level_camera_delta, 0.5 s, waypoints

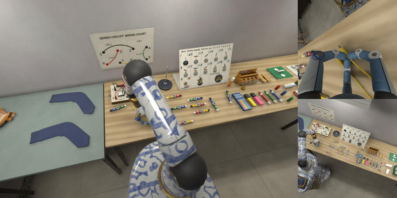R 7 800 409, 42 83 -37, -61 56 55, 5, tips 0 -11 132, 9 5 132, -9 4 133. Base. Head -14 53. Camera 812, 0 80 60, 100 0 0

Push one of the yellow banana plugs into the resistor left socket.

R501468500500500500495t500501500i497499498m504499498 B500500500 E500499
